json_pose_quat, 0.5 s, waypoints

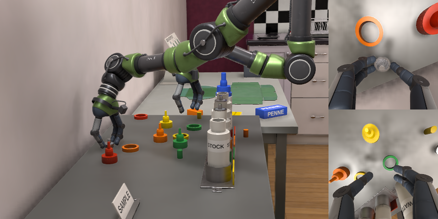R 443 -202 86, -1 -1 -100, -65 -76 2, 45, tips 0 -32 146, 12 31 147, -12 31 147. L 676 14 24, -1 -2 -100, 56 83 -2, 30, tips 0 23 145, 12 -24 147, -12 -23 147. Base. Camera 273 1463 483, 15 -96 -23, -99 -14 -3
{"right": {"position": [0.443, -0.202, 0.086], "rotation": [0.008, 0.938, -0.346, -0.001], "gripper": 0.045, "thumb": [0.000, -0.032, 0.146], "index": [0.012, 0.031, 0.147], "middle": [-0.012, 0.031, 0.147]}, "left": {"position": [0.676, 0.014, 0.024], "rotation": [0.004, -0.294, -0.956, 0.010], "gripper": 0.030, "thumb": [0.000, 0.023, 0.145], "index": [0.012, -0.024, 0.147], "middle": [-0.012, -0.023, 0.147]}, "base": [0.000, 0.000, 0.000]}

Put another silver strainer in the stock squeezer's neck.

{"right": {"position": [0.442, -0.202, 0.086]}, "left": {"position": [0.635, 0.051, 0.076], "rotation": [0.002, -0.313, -0.950, 0.008], "gripper": 0.015, "thumb": [0.000, 0.021, 0.145], "index": [0.012, -0.021, 0.146], "middle": [-0.012, -0.021, 0.146]}}
